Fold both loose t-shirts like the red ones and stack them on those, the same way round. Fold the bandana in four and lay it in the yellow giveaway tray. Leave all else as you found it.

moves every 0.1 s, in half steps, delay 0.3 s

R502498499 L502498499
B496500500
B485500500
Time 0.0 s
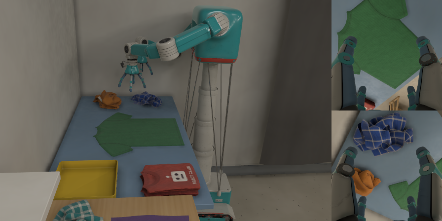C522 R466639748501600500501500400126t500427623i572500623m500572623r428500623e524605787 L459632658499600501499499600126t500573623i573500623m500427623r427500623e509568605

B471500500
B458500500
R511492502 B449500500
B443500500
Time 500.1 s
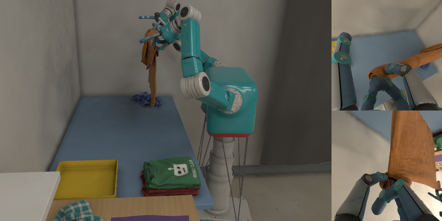C522 R485559689444566449527457414004t500493622i483500579m500510623r402500606e532584752 L494560579433564538467429563000t500504621i576500622m500491623r517500579e536586520

Lt500496498i495500501
Lt500498500i494500501
Lt500499500i494500501
Li494500500
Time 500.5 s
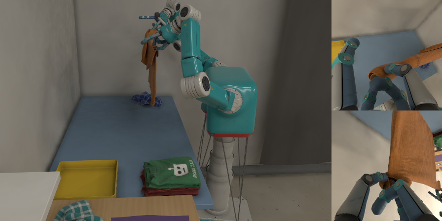C522 R485559689444566449527457414004t500493622i483500579m500510623r402500606e532584752 L494560579433564538467429563000t500503620i567500624m500490624r517500579e536586520

Li495500500
Li495500500
Li494500500
Li494500500
R502508499 L502508499i495500499
R504524499 L502524499502496499500i495500499
R502536499499502498500 L499536498503494497500i495500499
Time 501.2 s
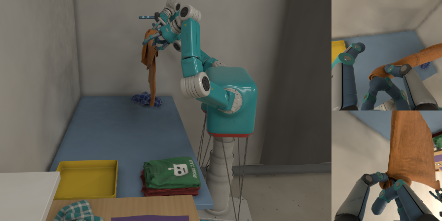C522 R485559689444566449527457414004t500493622i483500579m500510623r402500606e532584752 L494560579433564538467429563000t500504621i556500625m500491624r517500579e536586520

R501542497 L499542496503492497500i496500499
R500548496499504498500 L498548494503492497500
R501554497499504496500 L498554494504490494500
R499558496499504496500 L495558493504490494500
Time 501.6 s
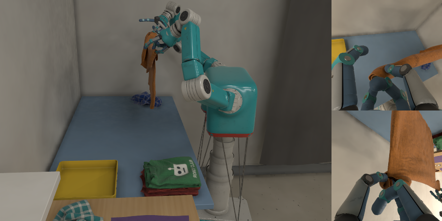C522 R485564689444566450527457414004t500493622i483500579m500510623r402500606e532588754 L494565579433565537465429561000t500504621i551500624m500491624r517500579e537589518

R497564497499504496500 L492562495504490494500
R498566494499506498500 L491564493506490493500e534524472
R498570494499506496500 L491570493507490495500
R493574494499506496500 L489574489507490495500
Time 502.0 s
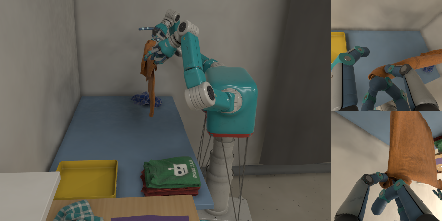C522 R484578688444567451523455414004t500493622i483500579m500510623r402500606e532598759 L492579578433566534458429556000t500504621i548500623m500491624r517500579e542596511

R488578492499506496500 L485578489507490495500
R480582488499506496500 L479582489507488495500
R475584486496508495500 L476584488507488495500
R469582486496508495500 L473582485507490495500
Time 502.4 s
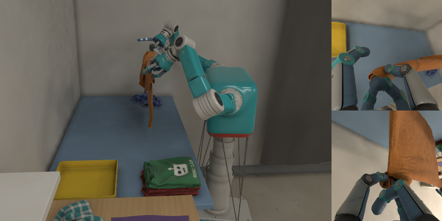C522 R483595687444568453518454413004t500493622i483500579m500510623r402500606e532607763 L489595576433567532451428549000t500504621i548500623m500491624r517500579e551601505

R464578486496508495500 L468580484507490495500
R457574484496510495500 L459576484506490498500
R450572483497510497500 L450570483506490498500
R441566482495510498500 L441566480506488498500
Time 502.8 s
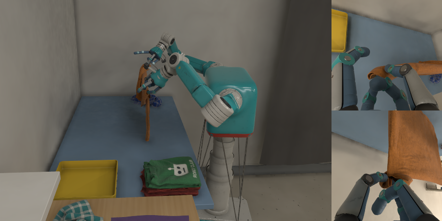C522 R476613684443568454511451414004t500493622i483500579m500510623r402500606e530618763 L483613573433568530444428541000t500504621i548500623m500491624r517500579e557605502

R432562479494512500500 L432564479504488500500
R426558480494512500500 L426558481505490502500
R426552480494510502500 L424554482505490502500
R427548483494510502500 L426548481504490505500
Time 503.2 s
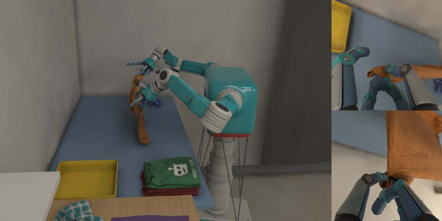C522 R466627680442568456505448415004t500493622i483500579m500510623r402500606e528625760 L473627570433568528440427534000t500504621i548500623m500491624r517500579e554610502

R428544485494510502500 L427546483502490506500
R428540485495510504500 L428542485502490506500
R426536486496510506500 L428538487503492507500
R428532485494510507500 L428532487503492507500
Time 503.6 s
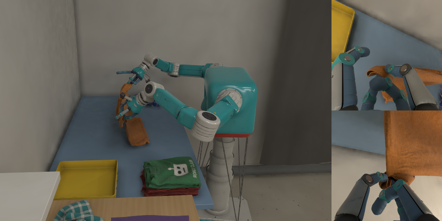C522 R448641676438566458497444417003t500493622i483500579m500510623r402500606e522634750 L454641566429566525440425526000t500504621i548500623m500491624r517500579e543624505

R430528486494508507500 L431528488503492507500
R434524489496508506500 L434524491501494508500
R437522492498508505500 L436522490500494506500
R441518491498506505500 L441518491502494506500
